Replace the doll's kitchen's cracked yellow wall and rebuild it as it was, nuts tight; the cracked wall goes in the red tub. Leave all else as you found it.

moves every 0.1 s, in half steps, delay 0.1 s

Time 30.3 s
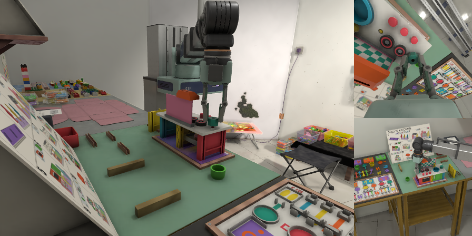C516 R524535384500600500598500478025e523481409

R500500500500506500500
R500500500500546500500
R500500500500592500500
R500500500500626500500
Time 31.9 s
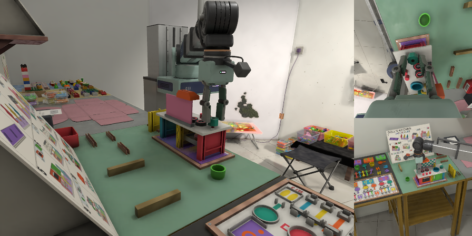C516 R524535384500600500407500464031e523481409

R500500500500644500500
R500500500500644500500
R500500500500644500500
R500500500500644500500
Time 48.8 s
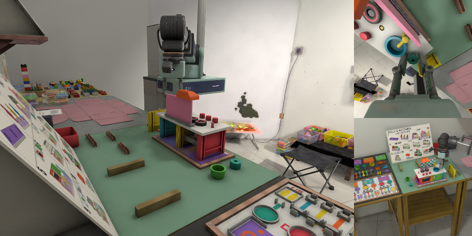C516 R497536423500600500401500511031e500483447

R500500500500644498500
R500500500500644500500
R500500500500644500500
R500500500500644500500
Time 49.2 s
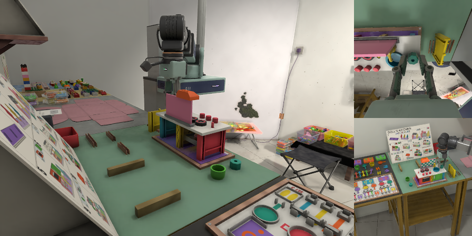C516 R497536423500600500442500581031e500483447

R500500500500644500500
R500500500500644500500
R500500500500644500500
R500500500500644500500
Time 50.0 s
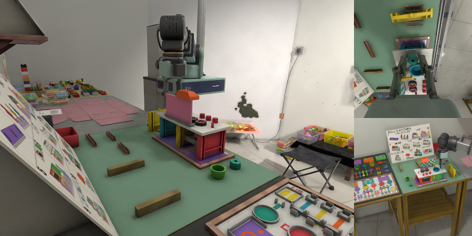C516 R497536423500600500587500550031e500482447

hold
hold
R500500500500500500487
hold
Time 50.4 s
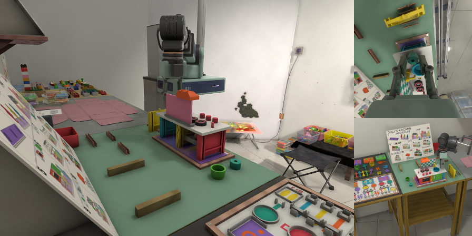C516 R497536423500600500592500538031e500482447

hold
hold
hold
hold
R500500500500500500493
R500500500500500500504
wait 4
R500500500500454500500
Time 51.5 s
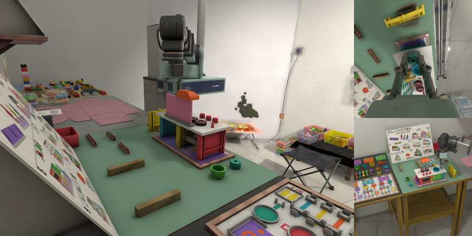C516 R497536423500600500592500538024e500482447

R500500500500408500500
R500500500500372500500
R500500500500360500500
R500500500500356500500
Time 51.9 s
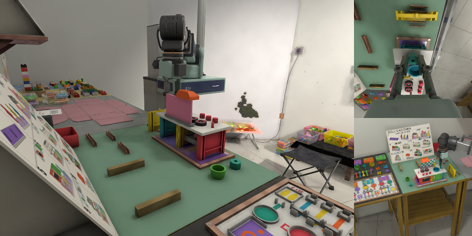C516 R497536423500600500570500571024e500482447

R500500500500356500500
R500500500500356500500
R500500500500356500500
R500500500500356500500
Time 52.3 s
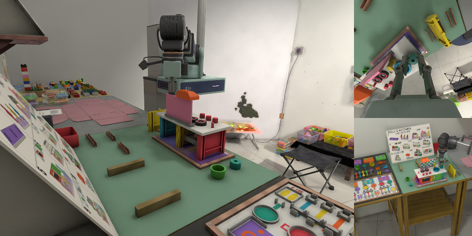C516 R497536423500600500494500600024e500482447

R500500500500356500500
R500500500500356500500
R500500500500356500500
R500500500500356500500
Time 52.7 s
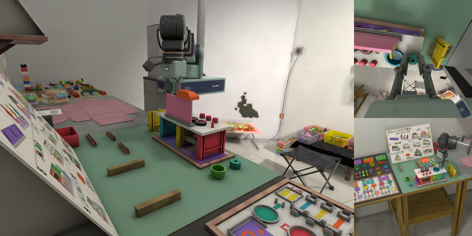C516 R497536423500600500429500571024e500482447

R500500500500356500500
R500500500500356500500
R500500500500356500500
R500500500500356500500
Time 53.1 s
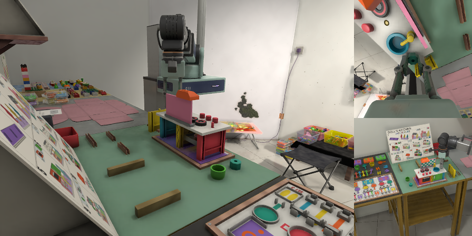C516 R497536423500600500401500485024e500482447

R500500500500354500500
R500500500500354500500
R500500500500356500500
R500500500500356500500
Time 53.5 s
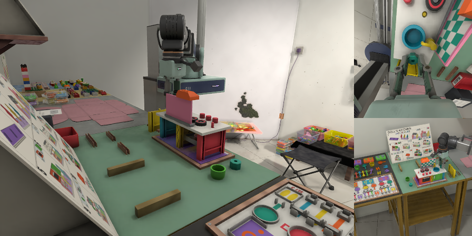C516 R497536423500600500445500416024e500482447

R500500500500356500500
R500500500500356500500
R500500500500356500500
R500500500500356500500
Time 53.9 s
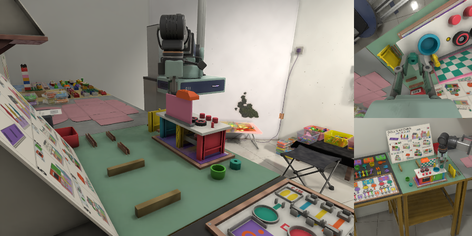C516 R497536423500600500515500401024e500482447

R500500500500362500500
R500500500500388500500
R500500500500422500510
R500500500500458500507
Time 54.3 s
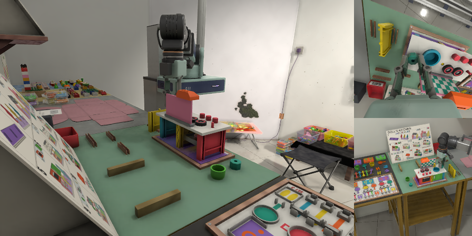C516 R497536423500600500586500449024e500482447

hold
hold
R500500500500508500500
R500500500500546500500
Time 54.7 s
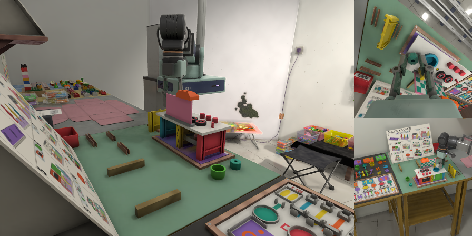C516 R497536423500600500594500466031e500482447

R500500500500592500500
R500500500500626500500
R500500500500640500500
R500500500500642500500
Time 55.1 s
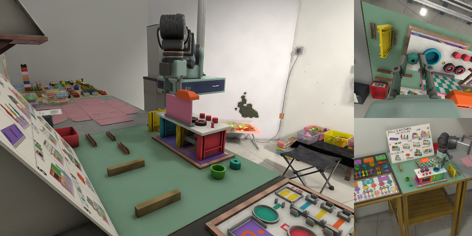C516 R497536423500600500579500439031e500482447

R500500500500644500500
R500500500500644500500
R500500500500644500500
R500500500500644500500
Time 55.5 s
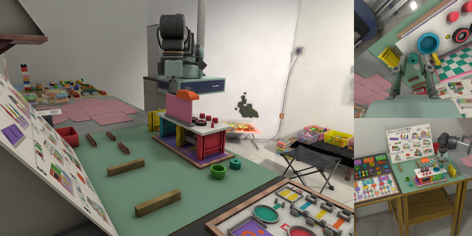C516 R497536423500600500498500400031e500482447

R500500500500644500500
R500500500500644500500
R500500500500644500500
R500500500500644500500
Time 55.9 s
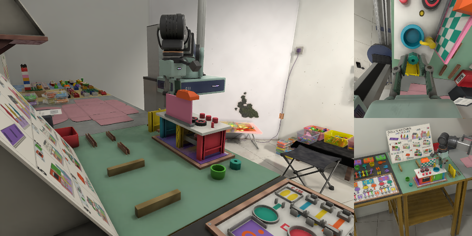C516 R497536423500600500425500434031e500482447

R500500500500644500500
R500500500500644500500
R500500500500644500500
R500500500500644500500
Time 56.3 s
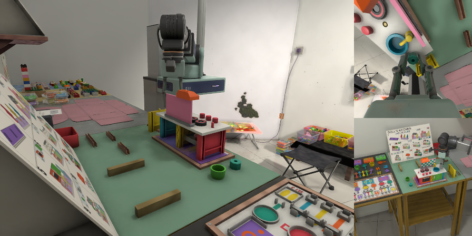C516 R497536423500600500401500511031e500482447

R500500500500644500500
R500500500500644498500
R500500498500644498500
R500500500500644500500
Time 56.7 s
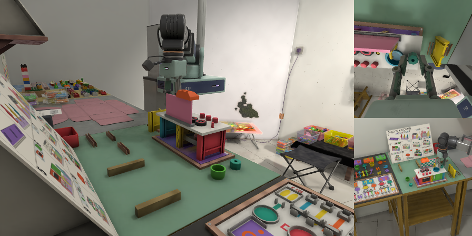C516 R497536423500600500442500581031e500482447

R500500500500644500500
R500500500500644500500
R500500500500644500500
R500500500500644500500
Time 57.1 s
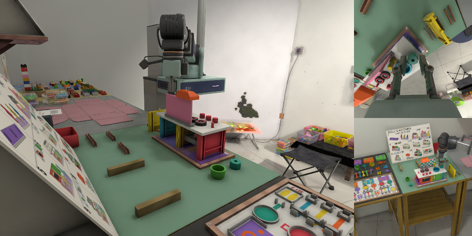C516 R497536423500600500510500599031e500482447

R500500500500638500500
R500500500500610500500
R500500500500576500500
R500500500500540500500
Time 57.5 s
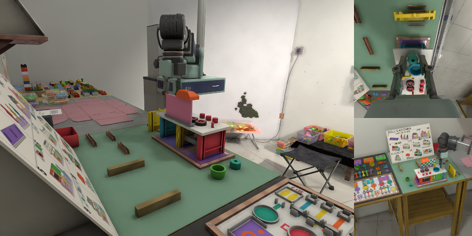C516 R497536423500600500584500555031e500482447

hold
hold
R500500500500500500487
R500500500500500500500
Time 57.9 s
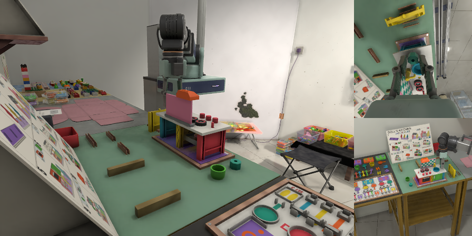C516 R497536423500600500592500539031e500482447

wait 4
R500500500500500500493
R500500500500500500504
hold
hold
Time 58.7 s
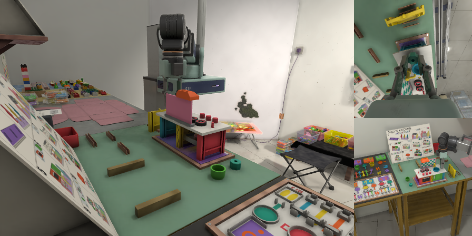C516 R497536423500600500592500539024e500482447

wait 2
R500500500500454500500
R500500500500408500500
R500500500500370500500
R500500500500360500500
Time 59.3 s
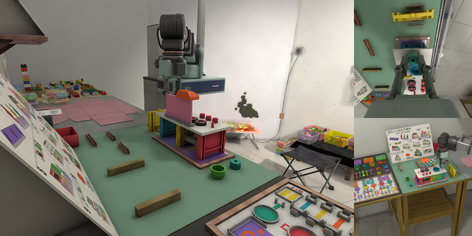C516 R497536423500600500576500565024e500482447

R500500500500356500500
R500500500500356500500
R500500500500356500500
R500500500500356500500
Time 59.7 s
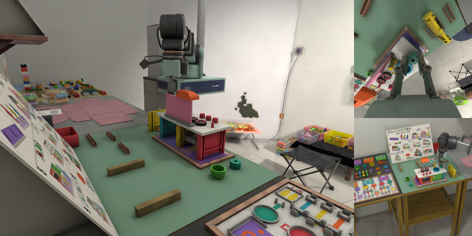C516 R497536423500600500504500600024e500482447

R500500500500356500500
R500500500500356500500
R500500500500356500500
R500500500500356500500
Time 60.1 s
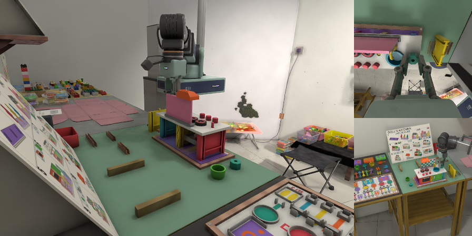C516 R497536423500600500429500570024e500482447

R500500500500356500500
R500500500500356500500
R500500500500356500500
R500500500500356500500
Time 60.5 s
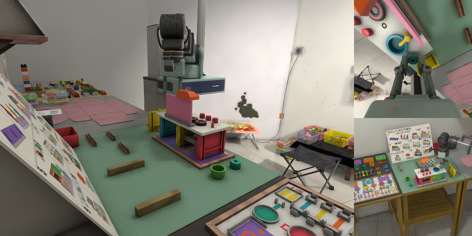C516 R497535423500600500400500505024e500482447

R500500500500356500500
R500500500500356500500
R500500500500356500500
R500500500500356500500
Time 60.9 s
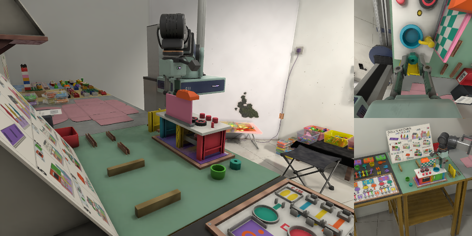C516 R497535423500600500437500422024e500482447

R500500500500356500500
R500500500500356500500
R500500500500354500500
R500500500500354500500
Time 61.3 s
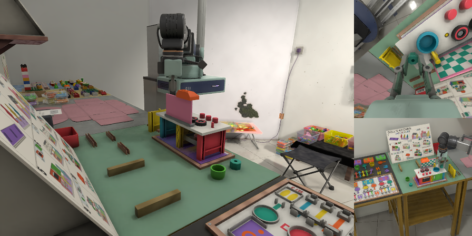C516 R497535423500600500515500401024e500481447

R500500500500356500500
R500500500500362500500
R500500500500390500500
R500500500500424500510
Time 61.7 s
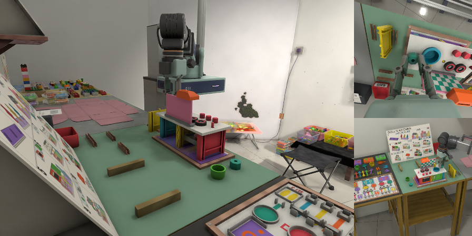C516 R497535423500600500577500436024e500481447

R500500500500460500507
hold
hold
R500500500500506500500
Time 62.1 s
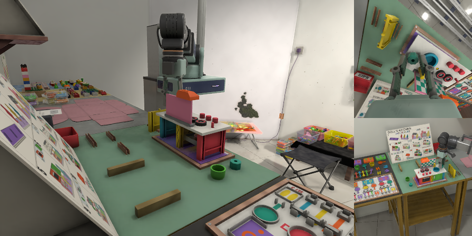C516 R497535423500600500594500466031e500481447

R500500500500546500500
R500500500500592500500
R500500500500626500500
R500500500500638500500
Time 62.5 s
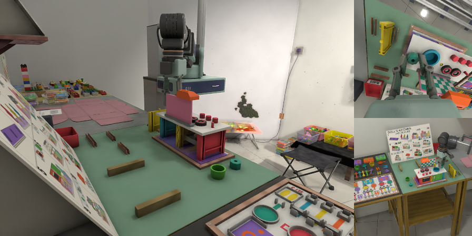C516 R497535423500600500579500439031e500481447

R500500500500642500500
R500500500500644500500
R500500500500644500500
R500500500500644500500
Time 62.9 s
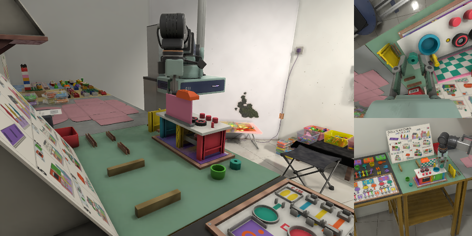C516 R497535423500600500509500400031e500481447

R500500500500644500500
R500500500500644500500
R500500500500644500500
R500500500500644500500
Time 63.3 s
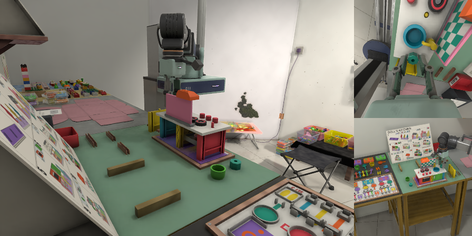C516 R497535423500600500432500426031e500481447

R500500500500644500500
R500500500500644500500
R500500500500644500500
R500500500500644500500
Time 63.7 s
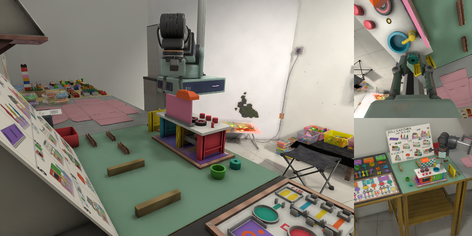C516 R497535423500600500400500501031e500481447

R500500500500644500500
R500500500500644500500
R500500500500644500500
R500500500500644500500
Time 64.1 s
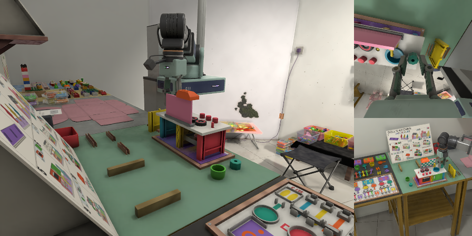C516 R497535423500600500433500574031e500481447

R500500500500644500500
R500500500498640500500
R500500500498614500500
R500500500500580500500
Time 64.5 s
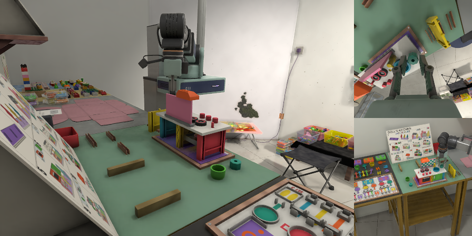C516 R497535423500600500509500600031e500481447

R500500500500544500500
hold
hold
R500500500500500500487
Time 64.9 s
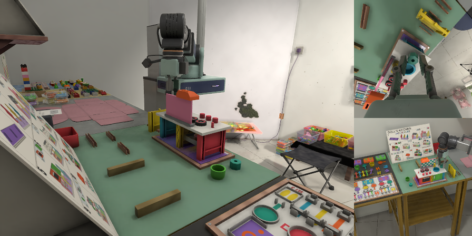C516 R497535423500600500535500594031e500481447

hold
hold
hold
hold
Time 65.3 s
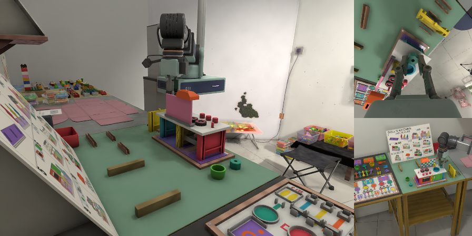C516 R497535423500600500535500594024e500481447

hold
R500500500500454500493
R500500500500408500504
R500500500500372500500
R500500500500362500500
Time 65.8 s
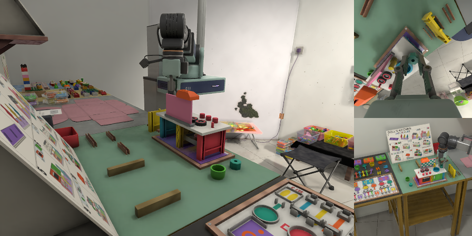C516 R497535423500600500505500600024e500481447

R500500500500358500500
R500500500500358500500
R500500500500358500500
R500500500500358500500
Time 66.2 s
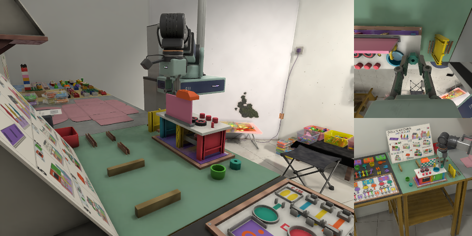C516 R497535423500600500439500579024e500481447

R500500500500356500500
R500500500500356500500
R500500500500356500500
R500500500500358500500
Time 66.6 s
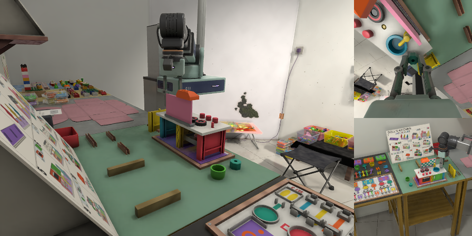C516 R497535423500600500400500498024e500481447

R500500500500358500500
R500500500500358500500
R500500500500356500500
R500500500500362502500
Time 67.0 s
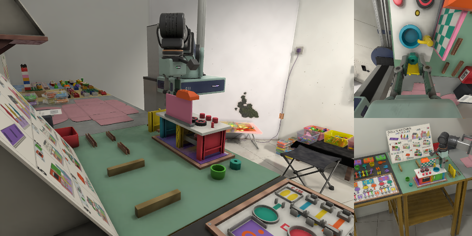C516 R497535423500600500434500425024e500481447

R500500500500392502500
R500498500500426500500
R500498500500462500500
hold
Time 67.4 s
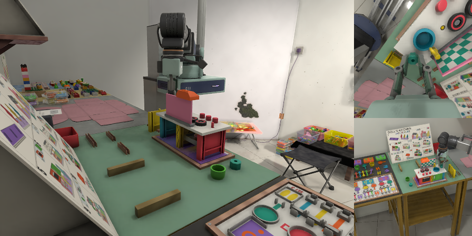C516 R497535423500600500487500401024e500481447

hold
hold
hold
R498482500
R492466498500502500500
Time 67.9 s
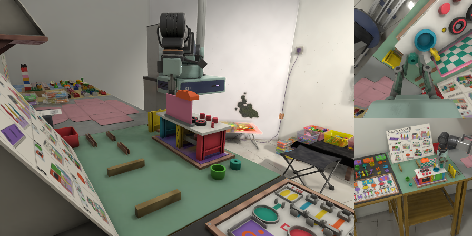C516 R497534423500600500491500400024e500481447

R459464490500512500500
R423478482500526500500
R391496473500536500500
R376512470500544500500
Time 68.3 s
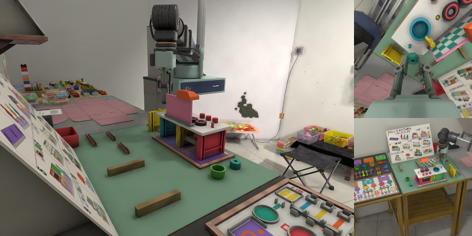C516 R492530421500600500485500401024e496477446

R389540473500546500500
R411572478500548500500
R445604487500544502500
R474620493500540502500
